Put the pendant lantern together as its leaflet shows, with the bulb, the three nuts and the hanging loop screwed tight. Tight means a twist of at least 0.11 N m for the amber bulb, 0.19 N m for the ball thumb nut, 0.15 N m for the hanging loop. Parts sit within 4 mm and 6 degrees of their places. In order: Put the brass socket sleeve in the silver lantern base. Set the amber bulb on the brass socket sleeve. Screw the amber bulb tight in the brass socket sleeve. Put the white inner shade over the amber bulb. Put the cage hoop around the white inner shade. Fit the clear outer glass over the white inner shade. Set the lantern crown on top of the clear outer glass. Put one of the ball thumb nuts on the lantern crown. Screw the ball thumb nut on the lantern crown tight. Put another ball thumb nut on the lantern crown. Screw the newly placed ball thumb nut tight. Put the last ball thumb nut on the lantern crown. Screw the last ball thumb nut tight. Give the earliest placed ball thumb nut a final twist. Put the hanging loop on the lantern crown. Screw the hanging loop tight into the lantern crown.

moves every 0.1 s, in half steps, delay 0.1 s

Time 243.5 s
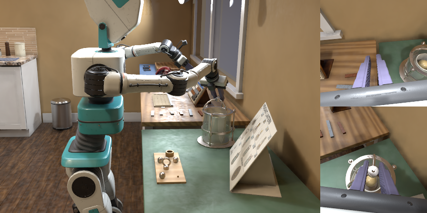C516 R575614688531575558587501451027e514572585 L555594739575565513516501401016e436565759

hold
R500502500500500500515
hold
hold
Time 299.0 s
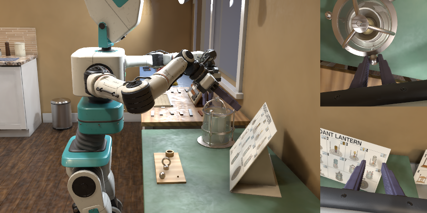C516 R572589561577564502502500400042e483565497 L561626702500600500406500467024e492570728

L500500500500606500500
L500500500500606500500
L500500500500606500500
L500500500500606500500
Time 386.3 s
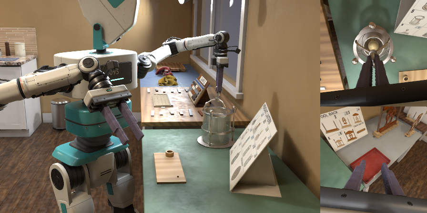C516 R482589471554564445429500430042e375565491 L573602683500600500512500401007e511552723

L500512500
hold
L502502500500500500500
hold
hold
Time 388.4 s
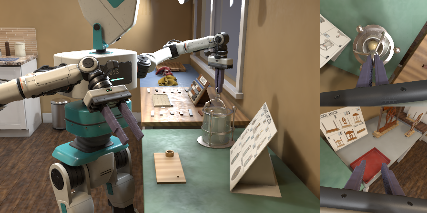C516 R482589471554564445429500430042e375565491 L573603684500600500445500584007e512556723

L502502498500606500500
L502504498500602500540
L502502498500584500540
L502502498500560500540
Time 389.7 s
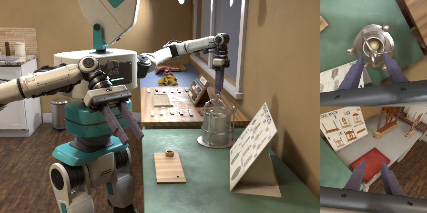C516 R482589471554564445429500430042e375565491 L573604683500600500532500595054e512556723

L500500500500402500500
L500500500500394500500
L500500500500392500500
L500500500500392500500
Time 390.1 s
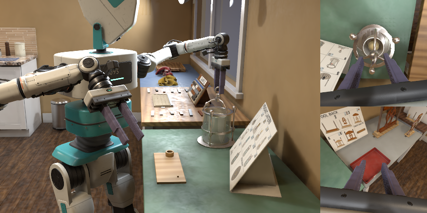C516 R482589471554564445429500430042e375565491 L573604683501600500465500594054e512555723

L500500500500392500500e500502500
L500500500500392500500
L500500500500392500500
L500500500500392500500
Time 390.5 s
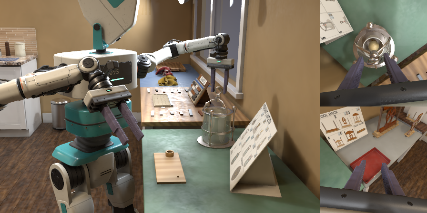C516 R482589471554564445429500430042e375565491 L573604683500600501407500537054e512555723

L500500500500392498500
L500500500500392498500e496500502
L500500500500392500500
L500500500498392500500
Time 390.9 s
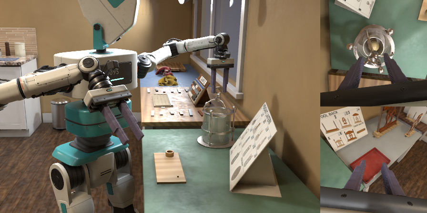C516 R482589471554564445429500430042e375565491 L573604683500600501410500456054e512554723

L500500500500392500500
L500498500500392500500
L500500500500394500500
L500500500500392500500e498496500
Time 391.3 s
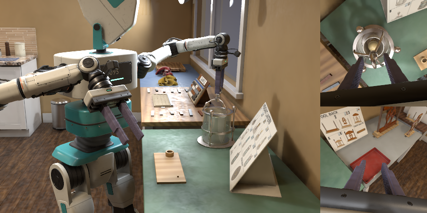C516 R482589471554564445429500430042e375565491 L573604683499600500472500404054e512552723

L500500500500392500500
L500500500500392500500
L500500500500392500500
L500500500500392500500e498494500
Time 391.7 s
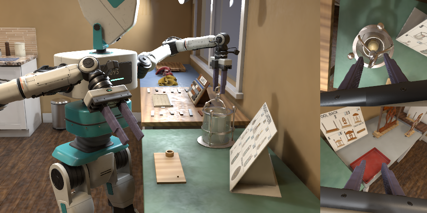C516 R482589471554564445429500430042e375565491 L573604683499600499552500415054e511551723

L500500500500392500500
L500500500500392500500
L500500500500392500500
L500500498500394500500e500494498
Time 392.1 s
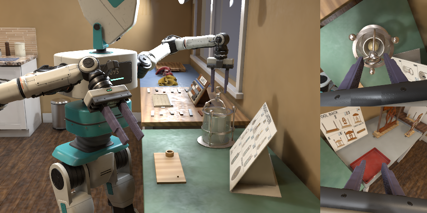C516 R482589471554564445429500430042e375565491 L573604684500600499598500482054e510548723

L500500500500396500460
L500500500500414500460
L500500500500440502460
L500500500500468502460
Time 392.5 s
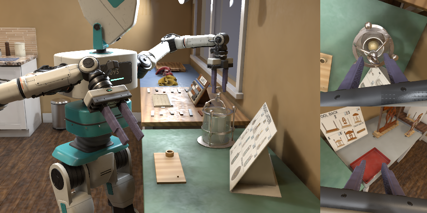C516 R482589471554564445429500430042e375565491 L573604683501600500584499554043e509546723

L498500500500494500477
L500500500500522500500
L500500500500548500500
L500500500500576500500
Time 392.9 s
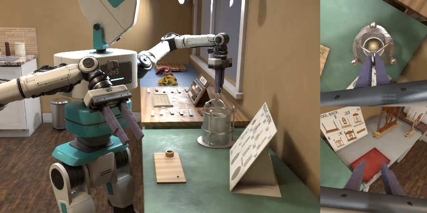C516 R482589471554564445429500430042e375565491 L573604683500600500580500560008e509546722

L502500500500598500500e506516502
L502500500500608500500
L502500502500608500500
L502500502500608500500
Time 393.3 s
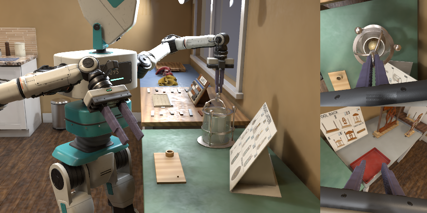C516 R482589471554564445429500430042e375565491 L573604683500600500600500495007e510548723

L502500502500608500500e504516502
L504500500500608500500
L504500500500608500500
L504500500498608500500
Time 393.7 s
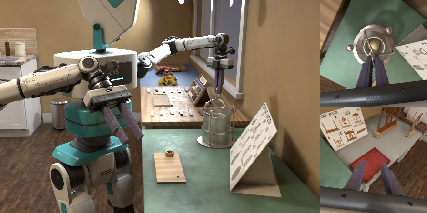C516 R482589471554564445429500430042e375565491 L572604683500600500563500423007e511551723

L504500500498608500500
L504500500500608500500
L504500500500608500500e506512500
L504500498500608500500
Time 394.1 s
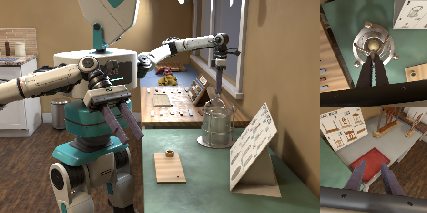C516 R482589471554564445429500430042e375565491 L572604684500600500486500401007e511552723

L504500498500608500500
L504500498500610500500
L504500498500610500500
L504500496500608500500
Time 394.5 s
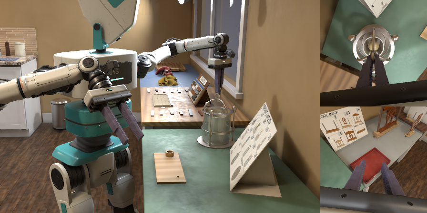C516 R482589471554564445429500430042e375565491 L573604684500600500417500444007e511553723

L504500496500608500500e510514497
L504500496500608500500
L502500496500608500500
L502500496500608500500
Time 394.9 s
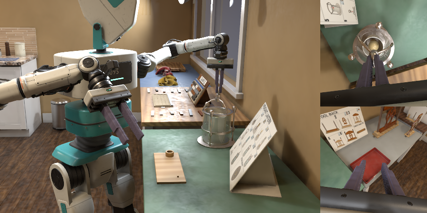C516 R482589471554564445429500430042e375565491 L573604684500600500403500524007e512555723

L502500496500608500500
L502500496500610500500
L500500496500610500500
L500500496500608500500e504510500
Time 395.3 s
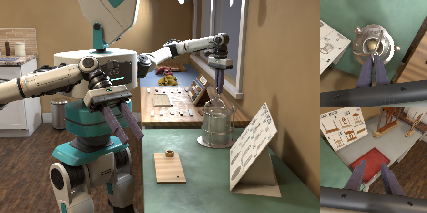C516 R482589471554564445429500430042e375565491 L573604684500600500452500588007e512555723

L500500498500604500540
L500500498500586500540
L500500498500560500540
L500500498500532500540
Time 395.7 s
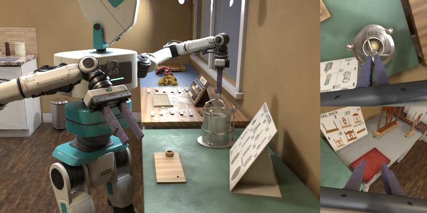C516 R482589471554564445429500430042e375565491 L573604684500600500526500597007e512556723

L500500500500510500540
L500500500500502500530
hold
hold
